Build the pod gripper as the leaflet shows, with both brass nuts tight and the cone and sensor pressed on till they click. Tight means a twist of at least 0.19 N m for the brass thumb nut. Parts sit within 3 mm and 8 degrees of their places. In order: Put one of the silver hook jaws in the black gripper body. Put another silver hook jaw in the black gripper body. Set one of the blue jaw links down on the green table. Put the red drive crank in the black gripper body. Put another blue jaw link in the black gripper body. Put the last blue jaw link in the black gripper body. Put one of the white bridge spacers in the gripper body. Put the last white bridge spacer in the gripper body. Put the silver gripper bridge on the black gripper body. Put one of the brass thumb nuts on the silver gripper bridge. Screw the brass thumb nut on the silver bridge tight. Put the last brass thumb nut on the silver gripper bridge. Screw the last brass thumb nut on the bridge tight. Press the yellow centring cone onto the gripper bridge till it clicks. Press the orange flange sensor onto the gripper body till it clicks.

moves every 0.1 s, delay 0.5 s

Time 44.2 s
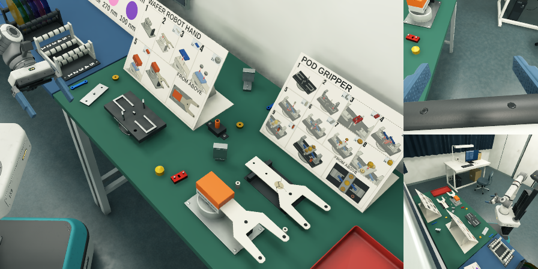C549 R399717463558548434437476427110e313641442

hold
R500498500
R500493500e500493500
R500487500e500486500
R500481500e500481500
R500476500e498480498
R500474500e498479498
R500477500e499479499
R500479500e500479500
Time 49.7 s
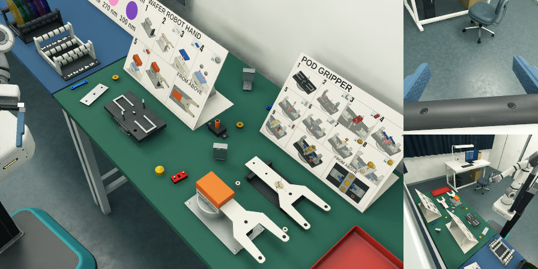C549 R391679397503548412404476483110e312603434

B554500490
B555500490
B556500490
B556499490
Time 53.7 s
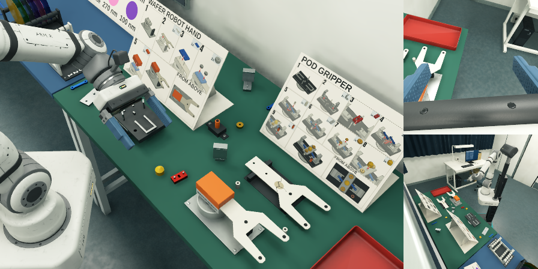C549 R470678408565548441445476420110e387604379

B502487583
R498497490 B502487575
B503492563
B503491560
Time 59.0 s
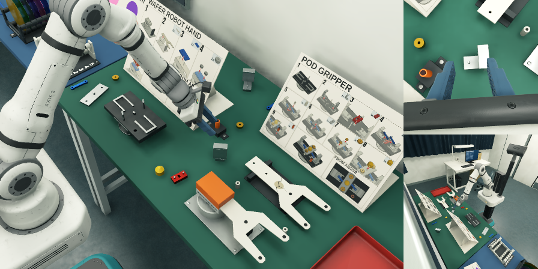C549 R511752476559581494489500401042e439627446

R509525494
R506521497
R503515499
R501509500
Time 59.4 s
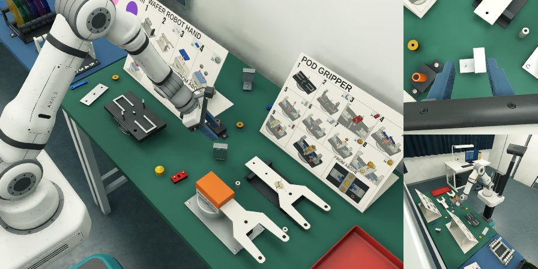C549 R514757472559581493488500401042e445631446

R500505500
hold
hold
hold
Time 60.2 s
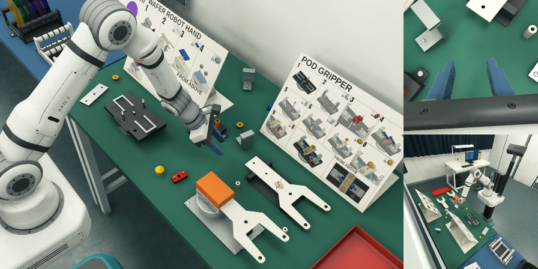C549 R518769470559581492488500401042e451638449

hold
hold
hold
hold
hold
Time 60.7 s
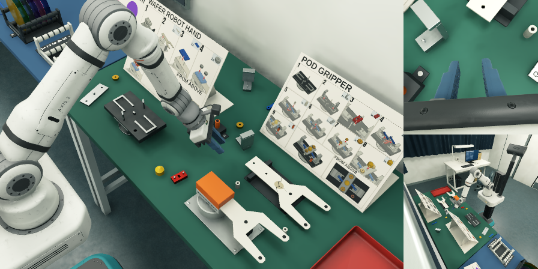C549 R518769470559581492488500401020e451638449

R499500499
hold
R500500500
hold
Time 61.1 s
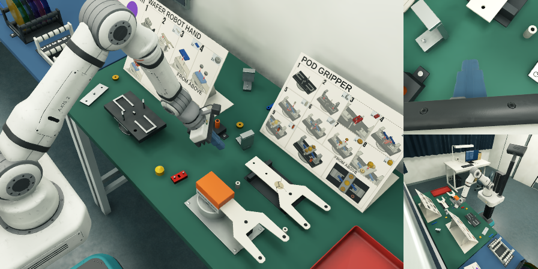C549 R518769470559581492488500401000e451638449

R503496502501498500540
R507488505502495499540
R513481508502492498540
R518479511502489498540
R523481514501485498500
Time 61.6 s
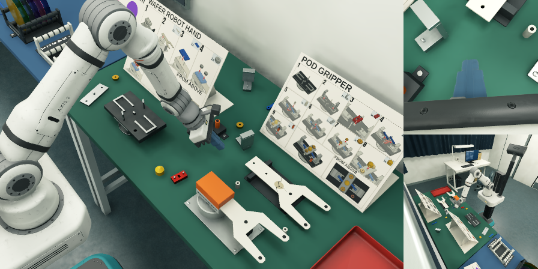C549 R518769470559581492488500401000e451638449

R526486516500483499500
R525491515500484499500
R520495513500486499500
R514498509499489499500
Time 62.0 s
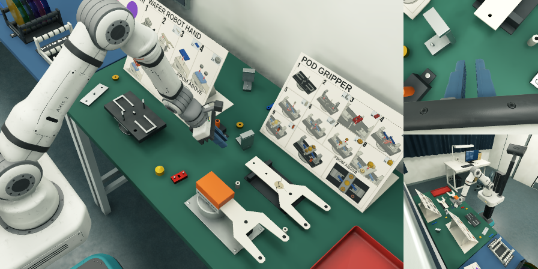C549 R522763473560580499496502400022e450635445

R509500506499493500500
R505501503499496500500
hold
hold
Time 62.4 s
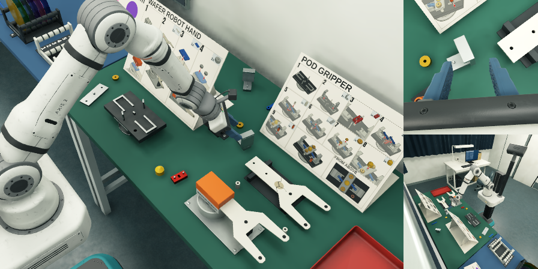C549 R532758479560579514520502402048e453635442

R500499500
hold
R502502501
R505508501
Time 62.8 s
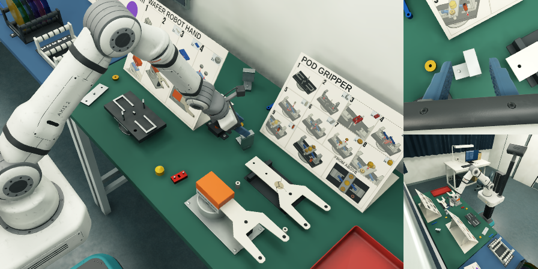C549 R535758481559579518529500404048e455637442

R507515502
R509520502
R508519502
R505515501
R502510501
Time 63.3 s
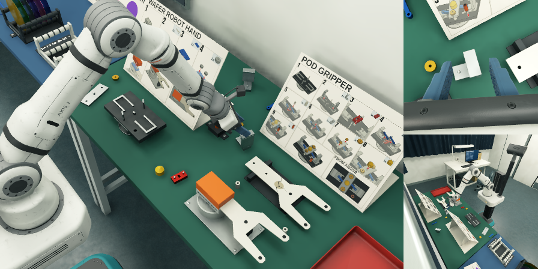C549 R536759481559578518529500404048e456638442

R500506500
R499504500
hold
hold
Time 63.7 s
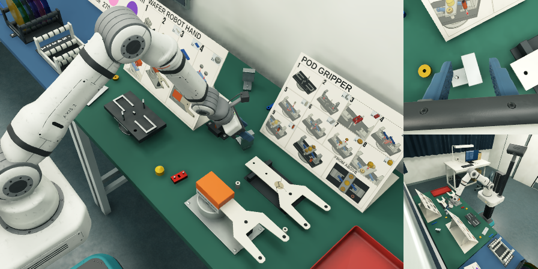C549 R539767482559579518529500404048e460644444

R500499500501500500460
R500499500501500500460
R500500499500500500460
R500500500500499500460
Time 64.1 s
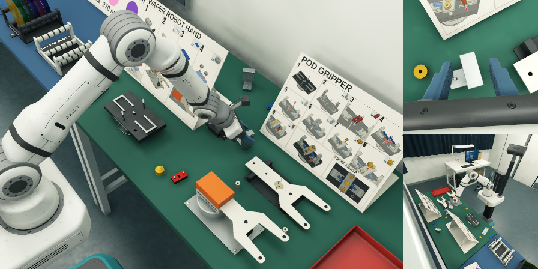C549 R540769482559579518529500404048e461646445

R500500500500500500464
hold
hold
hold
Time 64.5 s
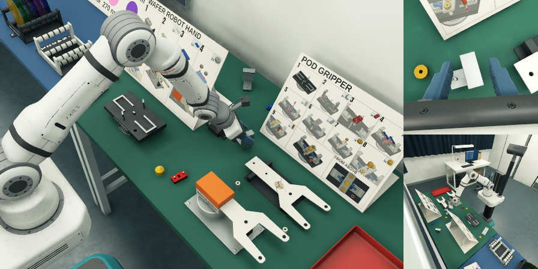C549 R540769482559578518529501404041e461646445

hold
hold
R498492500
R497483499
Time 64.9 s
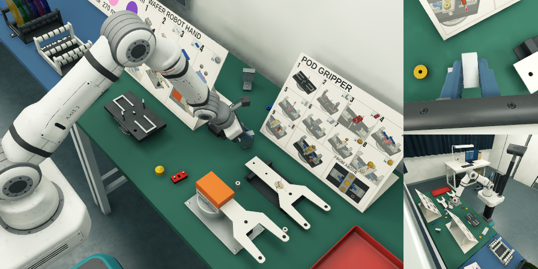C549 R540769482559578518529501404020e461646445

R493472499501500499500
R488467499501499498500
R477466502501498497500
R467469504501497497500
R459475505500496498500
R456481506499496499500
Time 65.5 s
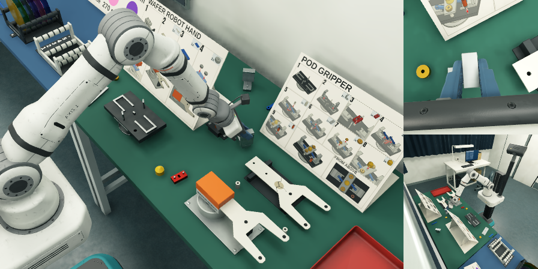C549 R539765482559578518529501404020e458641443

R454486507500495500500
R452490507500494500500
R451493507500493500500
R451495508500493500500
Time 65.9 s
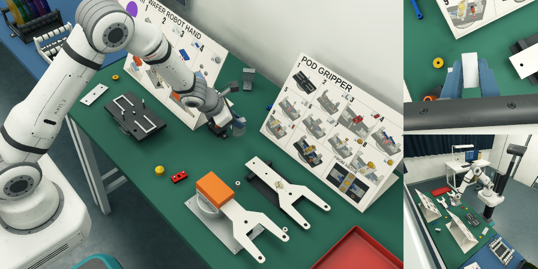C549 R528751483562576522532501405020e446629440

R452496509500492501500
R451498508499492501500
R451500508500491501500
R451502509500491501500
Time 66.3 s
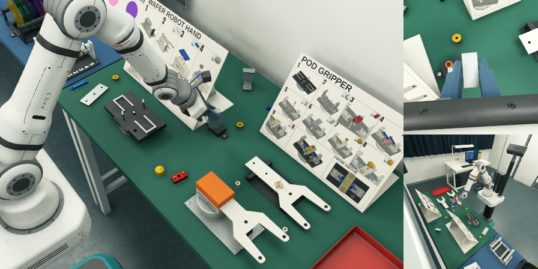C549 R507746486561575526539500408020e434621440

R451505509500490501500
R453507508499490501500
R460510506499492502500
R470513504499494503500
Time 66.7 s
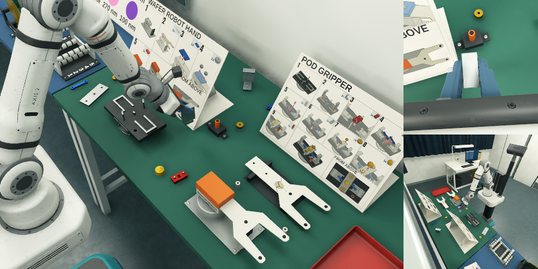C549 R486745489557576532550500413020e424616440

R483513503499496502500
R493511501499498501500
R498506500
hold
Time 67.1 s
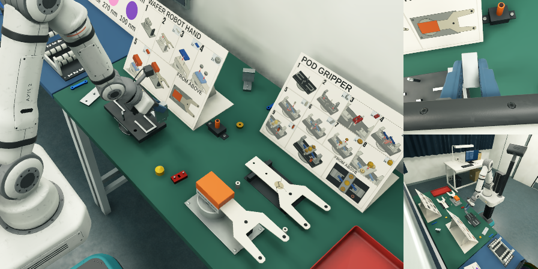C549 R466747493551577539561500421020e417615443

hold
hold
R500501500
R499502501
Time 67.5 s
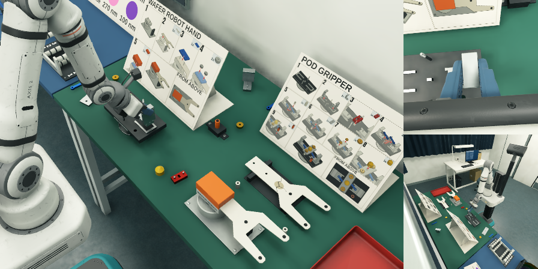C549 R459752494547579540565500424020e418618447

R499504501
R499504501
R499504501500501500500
R499504502
R499504501
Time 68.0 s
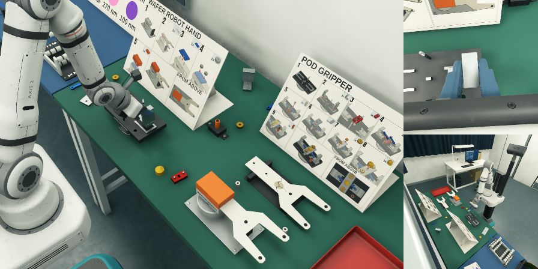C549 R459753494547579540565500424020e418618448

R500503500
R500502500
R500501500
R500501500
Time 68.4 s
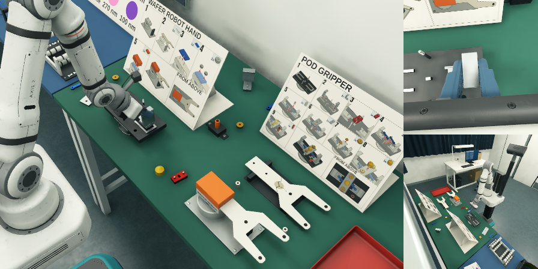C549 R459755495547579540564500423020e419619450

R500502499
hold
R500501499
R501501499
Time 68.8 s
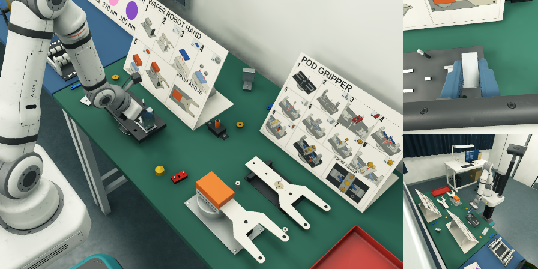C549 R459756495547579540564500423020e419620451

hold
R501500499
R501501499500500500500
hold
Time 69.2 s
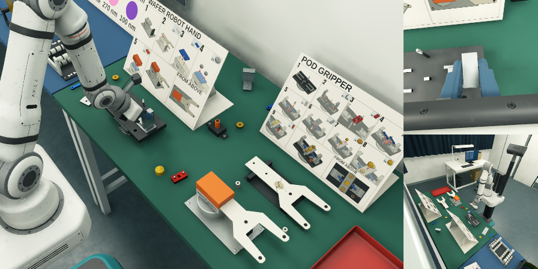C549 R459757495547579540564500423020e420621452

R501502499
hold
R500501499
hold
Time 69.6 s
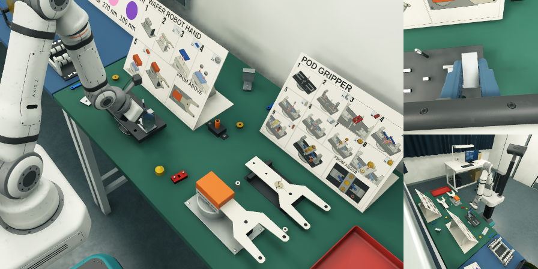C549 R459757495547579540565501424020e420621452

hold
R500500499499500500510
R500500499499500500507
hold
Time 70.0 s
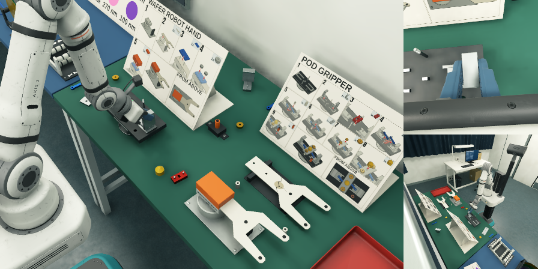C549 R459758495547579540565501424020e421622452

hold
hold
hold
hold
hold
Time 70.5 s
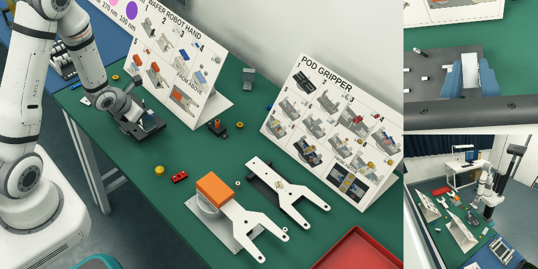C549 R459758494547579540565500424027e421622452

R500495500
R500490500
R500484500
R500480500501500499500
R501473501503501497500
R502466501505501495515
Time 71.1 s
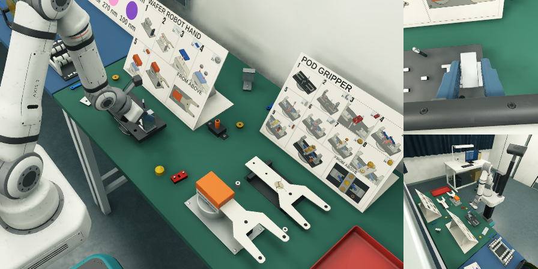C549 R459758494547579540565500424027e420621452

R505457502506502493500
R507451503505504492500
R510450503504506491500
R513452504502509491500
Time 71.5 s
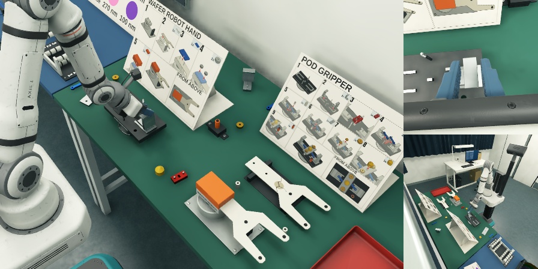C549 R459749495549577541564500423027e416616445

R515459504499511493500
R516467504497513497500
R515476504496514501500
R514484503495514505500
